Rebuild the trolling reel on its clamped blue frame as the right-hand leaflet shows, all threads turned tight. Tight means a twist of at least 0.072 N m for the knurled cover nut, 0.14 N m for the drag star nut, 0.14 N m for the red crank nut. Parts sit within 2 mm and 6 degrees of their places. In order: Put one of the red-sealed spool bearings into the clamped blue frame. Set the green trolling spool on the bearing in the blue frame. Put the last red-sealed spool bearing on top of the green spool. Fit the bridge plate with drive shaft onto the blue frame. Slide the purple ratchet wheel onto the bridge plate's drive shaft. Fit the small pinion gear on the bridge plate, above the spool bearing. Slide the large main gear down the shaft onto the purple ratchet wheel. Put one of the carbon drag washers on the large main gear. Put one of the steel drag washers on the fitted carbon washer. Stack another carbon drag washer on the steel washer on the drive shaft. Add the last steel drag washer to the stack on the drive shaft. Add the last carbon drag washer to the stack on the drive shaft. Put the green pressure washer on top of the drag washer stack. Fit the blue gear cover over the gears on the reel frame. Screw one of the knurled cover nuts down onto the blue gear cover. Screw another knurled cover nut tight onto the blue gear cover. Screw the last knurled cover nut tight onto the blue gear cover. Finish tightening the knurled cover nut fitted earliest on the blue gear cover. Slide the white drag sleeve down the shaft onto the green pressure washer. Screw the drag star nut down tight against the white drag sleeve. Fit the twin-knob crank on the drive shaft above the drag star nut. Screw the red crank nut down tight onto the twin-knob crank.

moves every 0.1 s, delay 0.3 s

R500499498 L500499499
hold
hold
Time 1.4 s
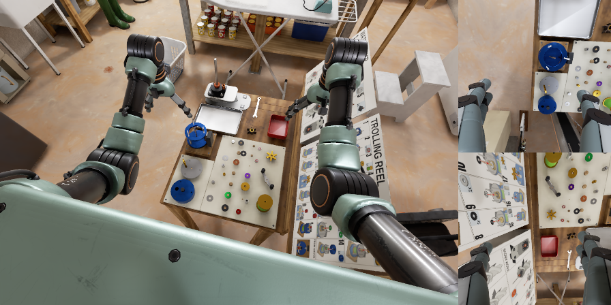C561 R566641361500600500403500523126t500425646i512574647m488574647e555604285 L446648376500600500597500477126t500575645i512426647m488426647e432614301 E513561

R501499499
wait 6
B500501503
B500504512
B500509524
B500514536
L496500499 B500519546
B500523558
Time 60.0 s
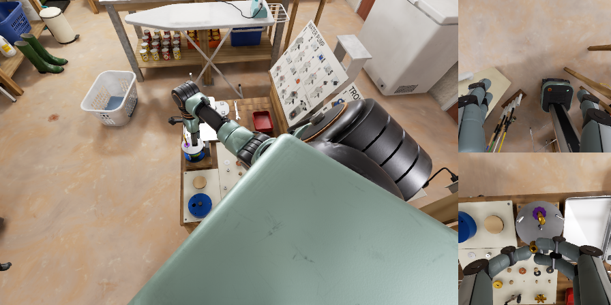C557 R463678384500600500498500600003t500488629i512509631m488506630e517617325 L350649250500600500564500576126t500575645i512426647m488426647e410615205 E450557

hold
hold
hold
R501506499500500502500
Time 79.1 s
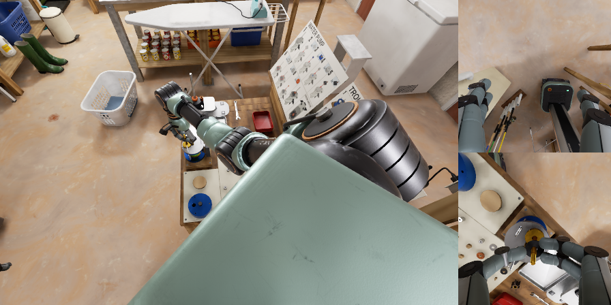C557 R454681383505600500421504561017t500480629i512514631m488515631e506613326 L350649250500600500564500576126t500575645i512426647m488426647e410615205 E450557

hold
hold
Rt500503499
R501496499t500501500i500499500m500499500
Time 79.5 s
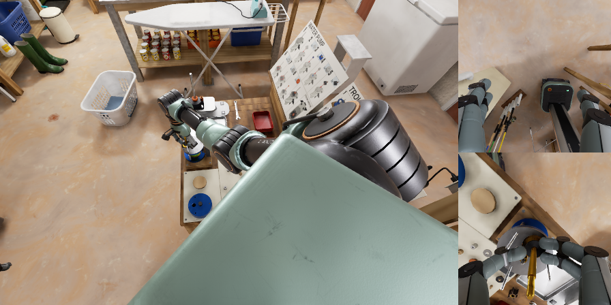C557 R454687384504600500421504561017t500480629i512514631m488515631e505612326 L350649250500600500564500576126t500575645i512426647m488426647e410615205 E450557

R501487499t500499500i500501500m500501500
R502475499t500498500i500502500m500502500
R502465499t500496500i500504500m500504500
R503460499t500493500i500509500m500508500
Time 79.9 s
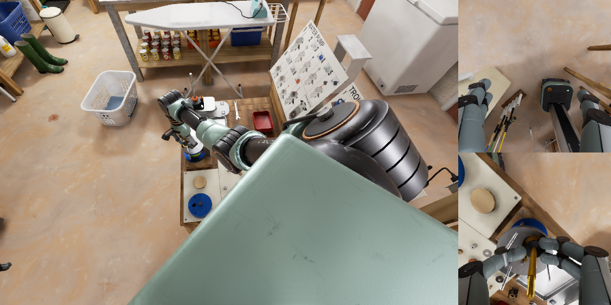C557 R454686384504600500421504561017t500480629i512514631m488515631e505613326 L350649250500600500564500576126t500575645i512426647m488426647e410615205 E450557

R511464497i500510500m500510500
R522471495499501501500m500507500
R538480493t500499500
R550490491500502501500
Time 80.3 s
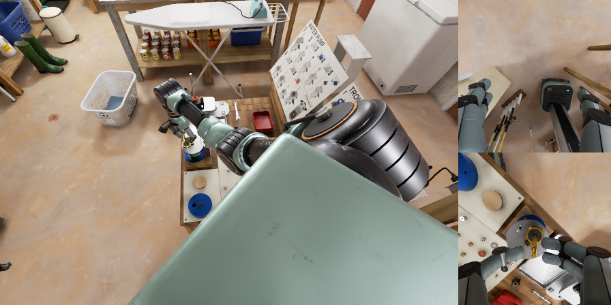C557 R455672384504600500421503561028t500475629i512520631m488520631e509614326 L350649250500600500564500576126t500575645i512426647m488426647e410615205 E450557

R557504490500502501500
R556517490
R549530491499501501500
R542541492500502501500
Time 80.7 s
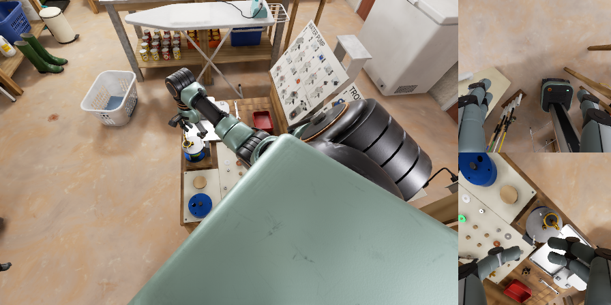C557 R472665380502600500422502563036t500473629i512526631m488526631e530620325 L350649250500600500564500576126t500575645i512426647m488426647e411615204 E450557

R532548494500502501500
R525554495500502501500
R517555496
R511553497
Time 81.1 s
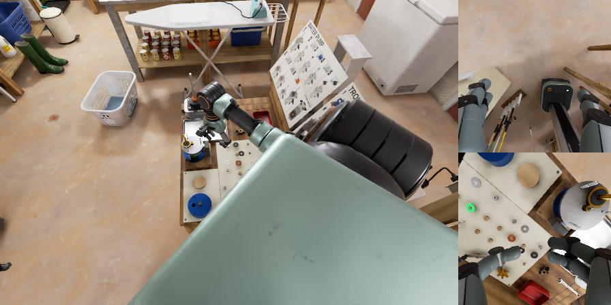C557 R492682377501600500424501565036t500473629i512526631m488526631e548621321 L350649251500600500564500576126t500575645i512426647m488426647e410615205 E450557

R506542498
R502529498501500501500
R500513499
hold
